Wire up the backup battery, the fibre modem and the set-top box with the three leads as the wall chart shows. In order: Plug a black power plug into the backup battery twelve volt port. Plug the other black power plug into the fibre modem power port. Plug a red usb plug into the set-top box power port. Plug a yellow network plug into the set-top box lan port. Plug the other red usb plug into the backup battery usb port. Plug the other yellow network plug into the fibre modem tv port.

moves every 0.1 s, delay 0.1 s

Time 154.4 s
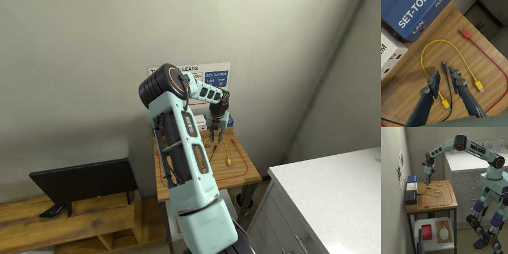C539 R531659420506598516595500467026e485548345

R500522500500501500500
R501516500
R500512500
R500506500
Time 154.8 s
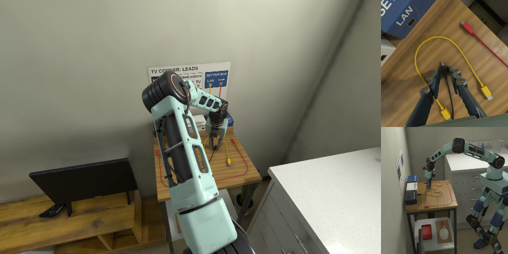C539 R531667420506599516594500466026e485552347

hold
R500500500
R500500500500500500474
hold
hold
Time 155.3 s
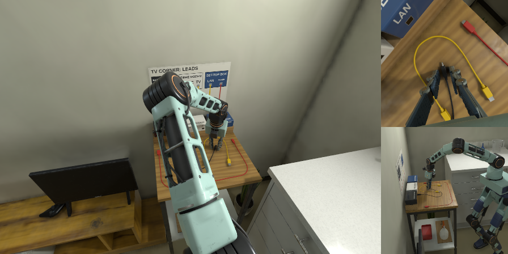C539 R531668420506598516594500466020e486552347

hold
hold
hold
hold
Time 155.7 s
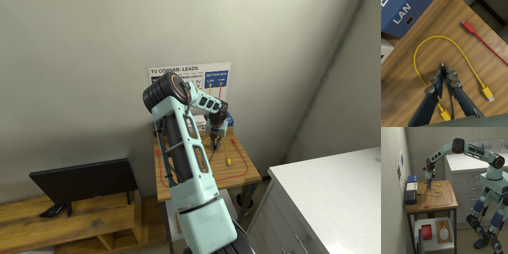C539 R531668420506598516594500466010e486552347

hold
R499491495
R497481489500498500500
R491470483500492500500
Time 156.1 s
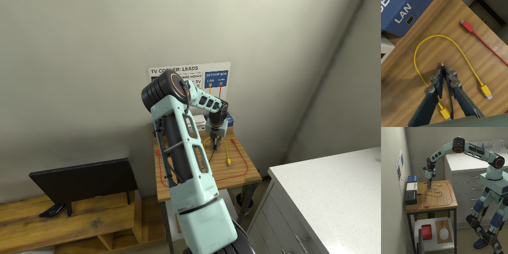C539 R530664418506598517595500468010e485548345

R485466479500486500500
R473467480499484500500e490469473
R462473484499483500500e486476474
R454483492499483500500
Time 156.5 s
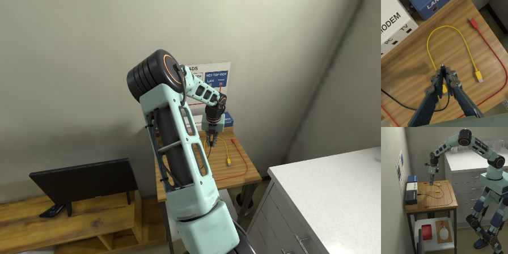C539 R519650410502598518600500490010e481534333

R451491501499483500500
R456500515499483500500
R465507529499484500500
R477510535500488500500
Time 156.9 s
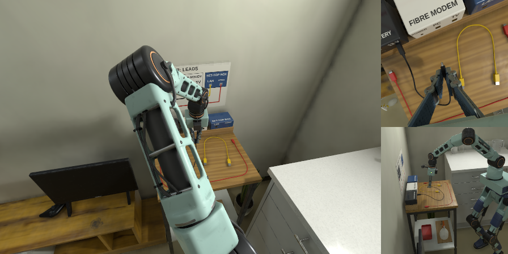C539 R501649415498599517599499516010e477536332

R487509533501493501500
R492506527501497501500e502520517
R495504522e500517512
R497502512e500509506
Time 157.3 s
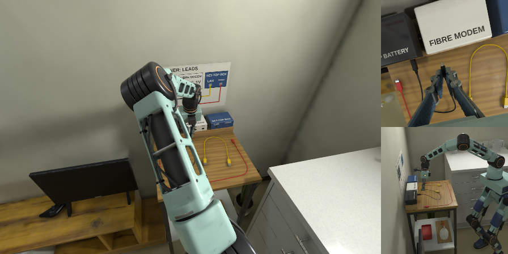C539 R496652426497599516597500522010e478544338

Re501501501
hold
hold
R499500504
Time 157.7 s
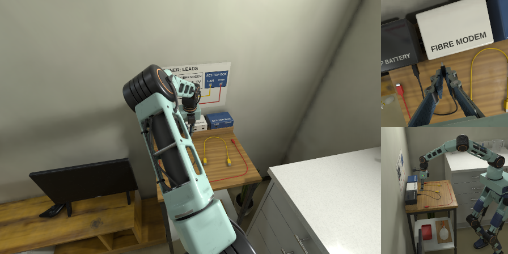C539 R496652428496598517598500522010e478545340

R499500507
R499501507
R499500507
R498499507
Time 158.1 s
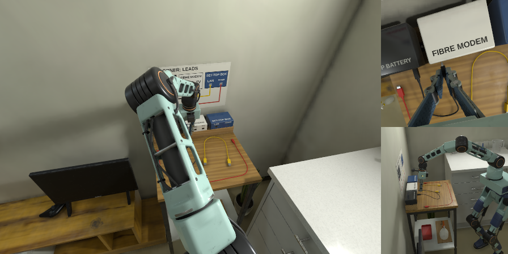C539 R495652431496599517598500522010e478547341

R498500507
R498499508502499501500
R497499510503499501500
R496499511503500501500
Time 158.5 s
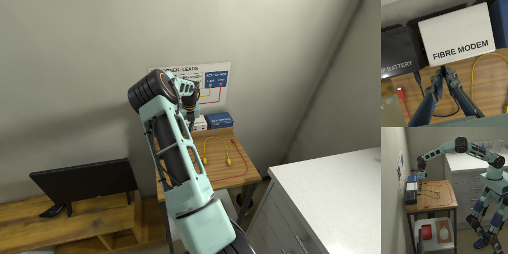C539 R495652433496599516597500523010e479549343

R496499512
R496498510
hold
hold
R498499503502500500500
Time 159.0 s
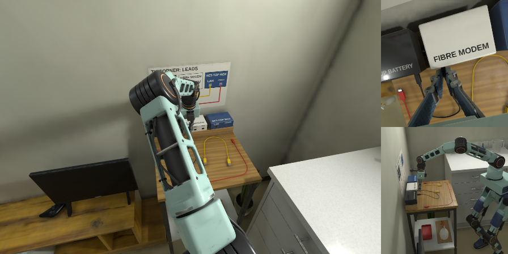C539 R495652434496599516597500522010e479550344

R500500499500500500500
R500500498
R500500498
hold
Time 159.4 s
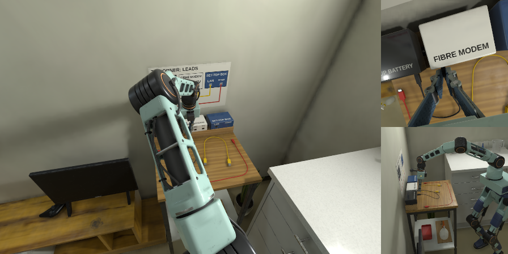C539 R495652433496598517598500522010e479549343

hold
R500500498499500500518
hold
hold
hold
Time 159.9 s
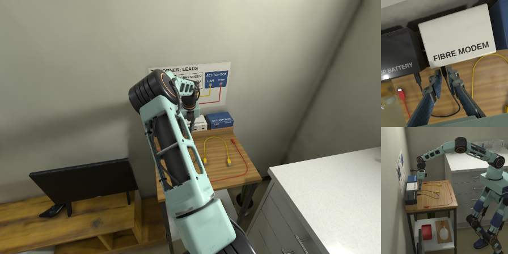C539 R495652433496599516598500522023e479549343

hold
hold
R500495500
R501486499
R507478498e501491495
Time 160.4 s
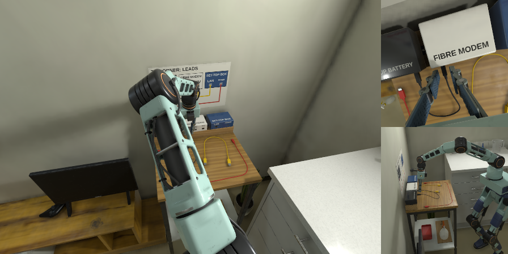C539 R495652433496599516598500522028e479549343

R519475497
R533480499
R544492500
R550501501
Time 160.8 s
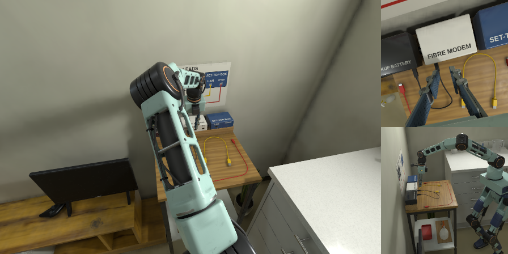C539 R506642432496599516597500522028e486544342

R549503501
R549502501
R550502501e524506509
R551503500e525508510
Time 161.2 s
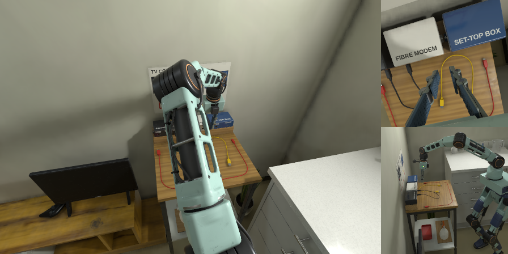C539 R527643433496599516597501522028e497545347

R550503501
R548506501501499499500
R544511500
R536513500
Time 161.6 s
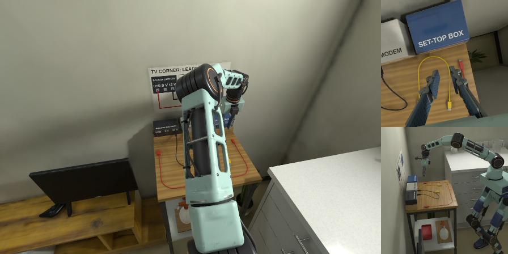C539 R549645433496599517597500523028e510550351

R526511500
R514508500
R506503500
hold
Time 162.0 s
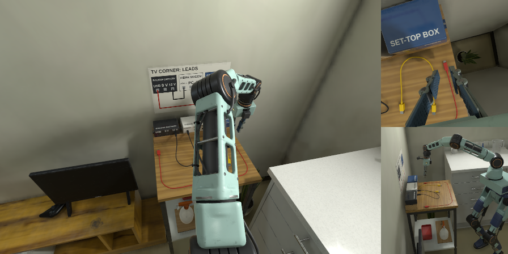C539 R558649433496598517597500523028e515553352

hold
hold
R499508501
R500517501
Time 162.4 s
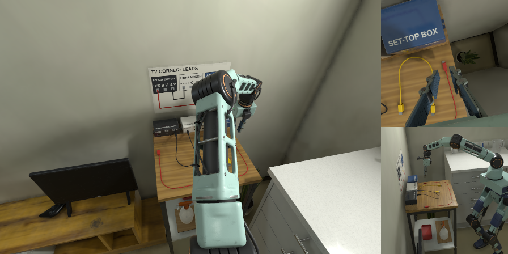C539 R558650434496598517597500523028e515553353

R500526500
R500530500500501500500e500516507
R500528500e499516507
R500523500
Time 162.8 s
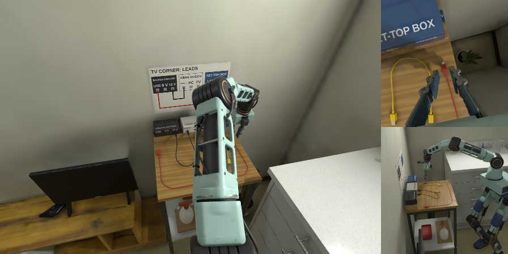C539 R558662434496599517597500522028e515559355

R500516500
R501511500
R500506500
hold
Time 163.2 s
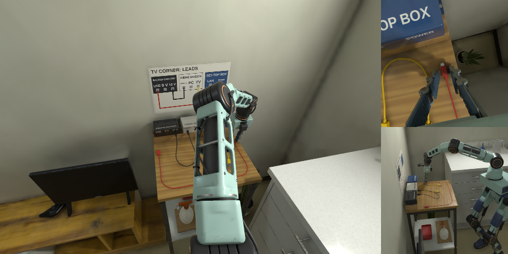C539 R559668434496598517597500522028e516562356

hold
R500500500500500500472
hold
hold
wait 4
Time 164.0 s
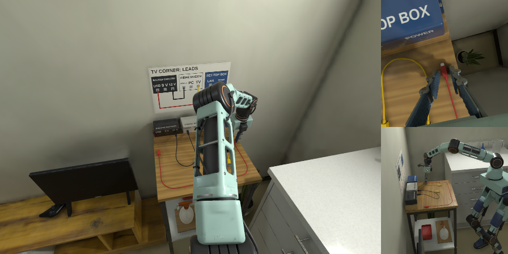C539 R559668434496598517597500522019e516562356

hold
hold
hold
hold
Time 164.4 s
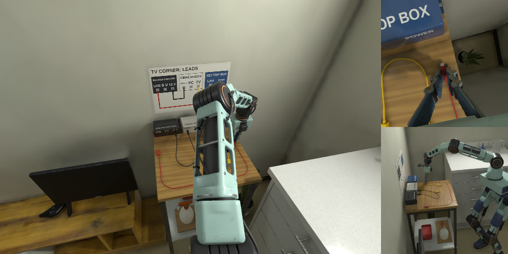C539 R559668434496598517597500522012e516562356

hold
R499492500
R497483500
R495474501
R493470505
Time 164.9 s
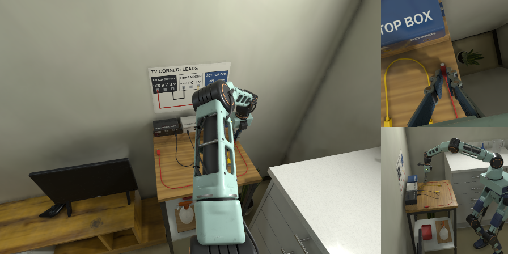C539 R558663434496598517597500522012e515558355

R493473511
R493480516
R494490518
R496496516
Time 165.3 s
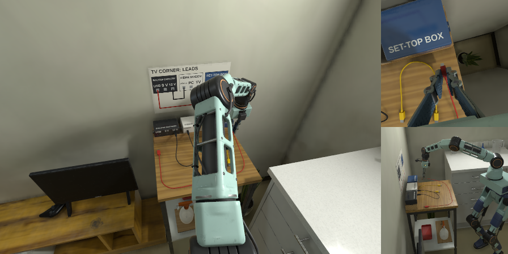C539 R555652439497599517597500522012e515559355

R498500509
R499500503
hold
hold
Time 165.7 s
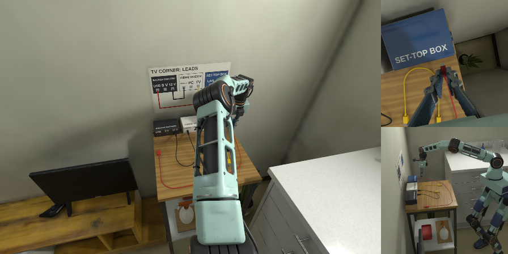C539 R554652442497599517597500522012e516561356

R499500504
R498500507
R498501508
R498500509
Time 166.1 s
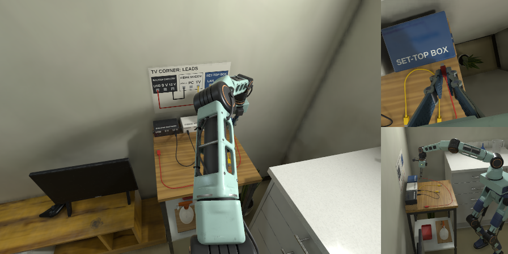C539 R553652444497599517597500522012e516562356

R498499509501500501500
R497499508502500501500
R496499510503500501500
R495499511503500500500
